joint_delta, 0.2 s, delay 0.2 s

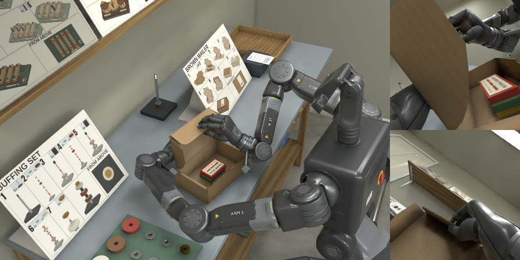R joints 106 9 -123 116 -35 -103 113, 503 75 205, 96 27 -8, 5 13 99, 1, tips 18 41 124, 21 57 126, 3 57 127, -14 55 124, -28 51 110. L joints 72 31 -61 58 141 -77 -74, 550 78 57, -20 -64 -75, -4 77 -64, 4, tips 15 -37 124, 21 -56 125, 4 -56 125, -12 -56 122, -28 -58 109. Torso joints 224. Base. Camera -194 1035 1177, 47 -61 -64, -82 -58 -4

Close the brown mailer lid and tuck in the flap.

R465508522487488523445504t500497499i500506500m500503498r501505500l500506500 L498503501507500506501499t500499500i500500500m500500500r500499500l500500500 B500500500
